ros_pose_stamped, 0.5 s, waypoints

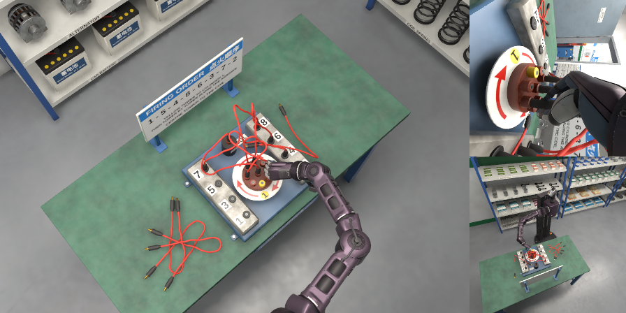R 388 -605 132, 61 -36 -70, 55 84 5, 8, tips 13 25 104, 13 54 105, 5 37 60, -8 34 54, -18 33 49. Base. Camera 152 -19 1744, 21 -31 -93, -82 -57 1
pose: {position: {x: 0.3878, y: -0.6046, z: 0.1322}, orientation: {x: 0.273, y: 0.881, z: -0.087, w: 0.376}}
gripper: {position: 0.0078}
thumb: {thumb_x: 0.0126, thumb_y: 0.0252, thumb_z: 0.1041}
index: {index_x: 0.0131, index_y: 0.0544, index_z: 0.1050}
middle: {middle_x: 0.0054, middle_y: 0.0368, middle_z: 0.0600}
ring: {ring_x: -0.0084, ring_y: 0.0339, ring_z: 0.0540}
little: {little_x: -0.0178, little_y: 0.0327, little_z: 0.0490}
base: {forward: 0.0000, left: 0.0000, turn_left: 0.000}

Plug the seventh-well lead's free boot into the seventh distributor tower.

pose: {position: {x: 0.3569, y: -0.5830, z: 0.1741}, orientation: {x: 0.269, y: 0.883, z: -0.084, w: 0.375}}
gripper: {position: 0.0096}
thumb: {thumb_x: 0.0126, thumb_y: 0.0232, thumb_z: 0.1041}
index: {index_x: 0.0125, index_y: 0.0549, index_z: 0.1050}
middle: {middle_x: 0.0051, middle_y: 0.0364, middle_z: 0.0620}
ring: {ring_x: -0.0085, ring_y: 0.0339, ring_z: 0.0552}
little: {little_x: -0.0175, little_y: 0.0331, little_z: 0.0512}
base: {forward: 0.0002, left: -0.0002, turn_left: 0.000}
